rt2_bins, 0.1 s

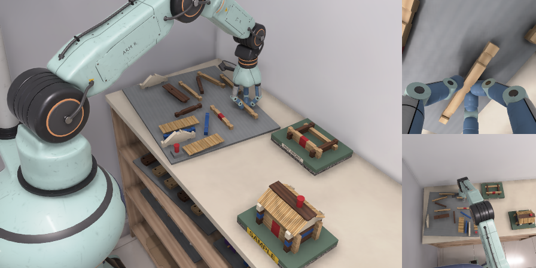R 623 142 33, 3 0 -100, 100 -9 3, 7, tips 0 -16 147, 6 7 144, -7 7 144. Base. Camera -150 -731 828, 44 65 -63, 83 -56 0

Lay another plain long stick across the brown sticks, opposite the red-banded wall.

0 132 116 137 128 128 130 255 128 128 128 128 128 128 128 128 128 128 128 128
